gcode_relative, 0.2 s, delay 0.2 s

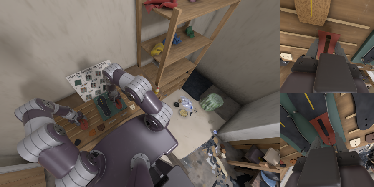R 449 -64 80, 1 0 -100, -24 -97 0, 50. L 465 282 60, 0 1 -100, 0 -100 -1, 56. Base. Camera -4 -19 908, 41 -29 -86, -56 -83 1

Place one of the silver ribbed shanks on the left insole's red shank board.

T1 G91 G1 X-29.8 Y-5.6 Z2.0 A0.0 B0.0 C-17.4 S22.4
T2 G91 G1 X1.8 Y-47.1 Z9.3 A0.0 B0.0 C0.0 S46.5
